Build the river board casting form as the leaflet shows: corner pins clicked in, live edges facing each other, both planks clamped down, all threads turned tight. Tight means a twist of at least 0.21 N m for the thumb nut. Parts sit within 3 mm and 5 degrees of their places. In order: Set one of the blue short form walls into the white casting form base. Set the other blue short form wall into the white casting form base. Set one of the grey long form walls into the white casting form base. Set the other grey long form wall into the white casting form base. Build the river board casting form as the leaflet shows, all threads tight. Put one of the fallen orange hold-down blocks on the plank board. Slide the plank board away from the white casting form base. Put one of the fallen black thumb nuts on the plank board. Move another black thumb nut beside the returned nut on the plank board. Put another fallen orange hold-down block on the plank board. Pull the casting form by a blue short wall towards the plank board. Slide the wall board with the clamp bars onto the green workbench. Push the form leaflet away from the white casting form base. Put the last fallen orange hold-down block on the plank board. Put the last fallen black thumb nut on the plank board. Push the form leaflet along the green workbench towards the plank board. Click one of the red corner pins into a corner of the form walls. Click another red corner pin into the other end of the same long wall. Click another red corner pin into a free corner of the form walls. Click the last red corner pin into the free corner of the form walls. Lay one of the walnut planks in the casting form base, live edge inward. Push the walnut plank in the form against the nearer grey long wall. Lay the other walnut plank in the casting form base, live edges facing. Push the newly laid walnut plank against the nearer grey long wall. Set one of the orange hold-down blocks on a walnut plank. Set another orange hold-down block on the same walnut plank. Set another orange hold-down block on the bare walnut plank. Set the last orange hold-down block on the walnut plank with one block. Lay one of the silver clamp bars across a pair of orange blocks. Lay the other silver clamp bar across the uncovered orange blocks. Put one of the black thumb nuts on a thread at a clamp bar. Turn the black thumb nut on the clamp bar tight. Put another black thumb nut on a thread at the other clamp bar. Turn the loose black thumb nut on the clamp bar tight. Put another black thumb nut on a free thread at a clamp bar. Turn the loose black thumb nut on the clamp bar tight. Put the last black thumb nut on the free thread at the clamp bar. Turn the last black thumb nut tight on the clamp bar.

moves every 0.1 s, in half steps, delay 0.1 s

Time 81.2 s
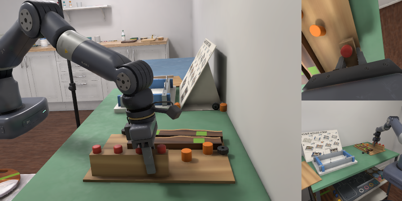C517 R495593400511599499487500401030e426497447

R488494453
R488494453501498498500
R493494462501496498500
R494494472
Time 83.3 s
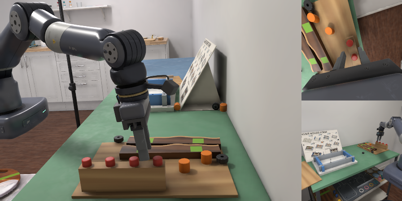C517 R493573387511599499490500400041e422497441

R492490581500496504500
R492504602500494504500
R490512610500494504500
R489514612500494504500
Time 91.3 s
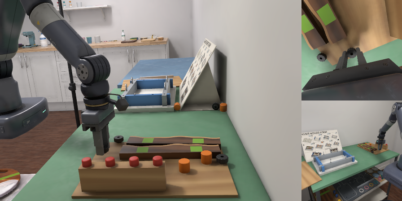C517 R461590425499600501474501404029e413470458

hold
R498506499
R498512499
R498516499
R497518501498500499500
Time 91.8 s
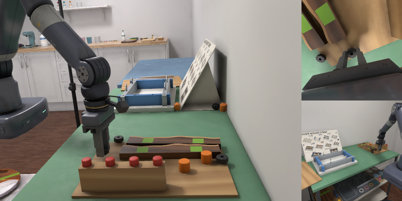C517 R461592425499600501474501404029e414471457

R499514502
R499508502
R500504500
R498502499
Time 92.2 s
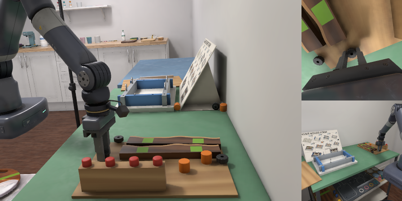C517 R461595425499600500474500403029e415472457

hold
R497500501
hold
hold
R499500502500500500512
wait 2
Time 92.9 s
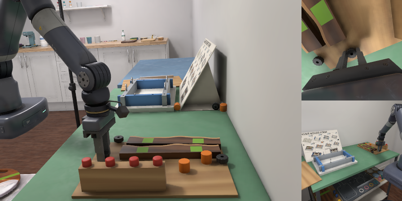C517 R461595425499600500474500404031e415472457

hold
R498492499
R498480499
R498466504500498500500
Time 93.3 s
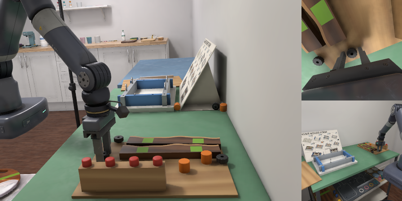C517 R461595425499600500474500404041e415472457

R502454510
R507452526500492500500
R514456548500484500500
R519466571500478500500
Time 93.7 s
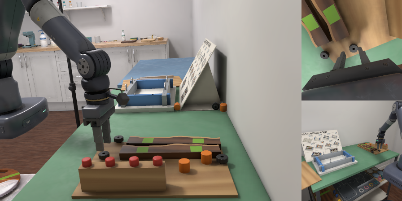C517 R462586428500600500477500403041e412467461

R525478585500474500500
R524492584500474500500
R518506570500480500500
R514514548501486498500
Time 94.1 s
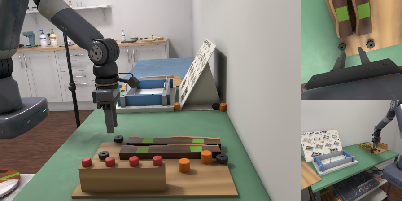C517 R467581445499600499495499400041e412463470

R507520526501492498500
R500516509
R499508502
R500502500502500501500
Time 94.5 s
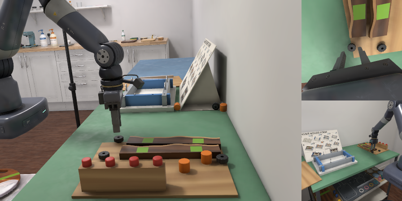C517 R469585452500600499502499400041e415464473

hold
R498500499500500500500
hold
hold
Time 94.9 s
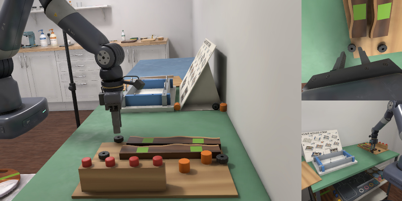C517 R469585452500600500502500400041e415465473

hold
R497508501
R497520501
R497530501
R500534500
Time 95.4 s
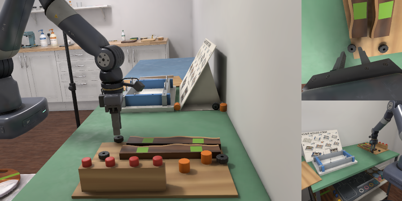C517 R469588452499600500502500400041e416466473

R498530499500498500500
R498520499
R498512499
hold
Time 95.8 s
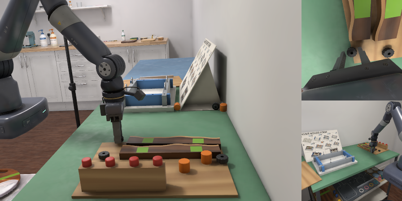C517 R469594452499600500503500400041e420469471

hold
hold
R499498502500500500460
hold
R498500499
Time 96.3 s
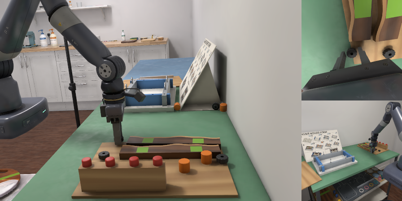C517 R469595452499600500503500400037e420470471

R498500499
hold
hold
R498494499
R498482499
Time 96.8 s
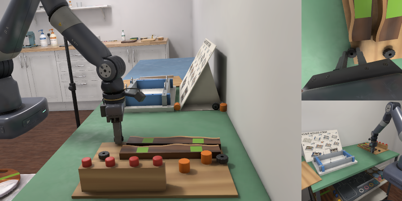C517 R469595452499600500503500400029e420470471

R494472490
R484468474
R476478456
R470492441
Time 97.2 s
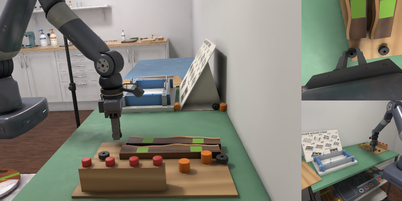C517 R468590449499600500503500400029e417467471

R471506447
R483514468
R491514486
R496508495
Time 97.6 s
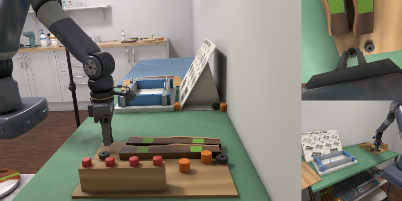C517 R463590439499600500503500400029e414467465

R498502499
hold
hold
R499506502
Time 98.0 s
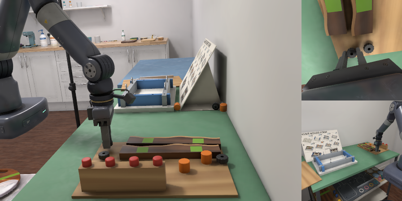C517 R462592438499600500503500400029e415468464

R497512501
R498512499
R498510499
hold
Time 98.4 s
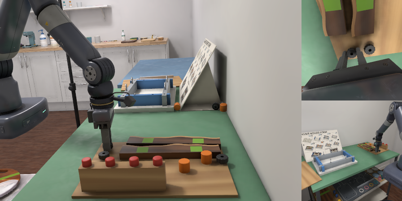C517 R462594438499600500503500400029e416469464

R499502502
hold
hold
hold
R498500499500500500510
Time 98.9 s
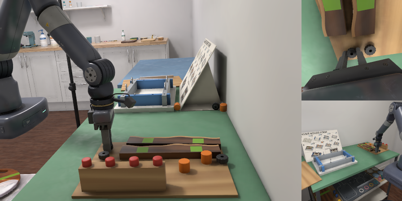C517 R462595439499600500503500400029e416469464

R498500499500500500509
hold
hold
R499492502
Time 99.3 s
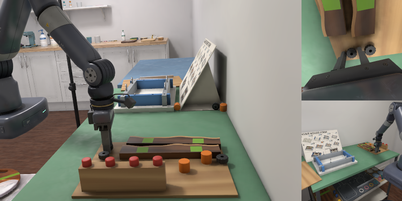C517 R462595438499600500503500400038e416469464

R499478502
R503462504
R511452508502498496500
R533452524503496490500
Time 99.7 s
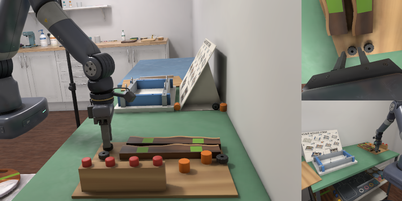C517 R463589439500600500503500400038e414467465

R558464544506494485500
R580474558507490481500
R589484562507488479500
R592490566508488475500
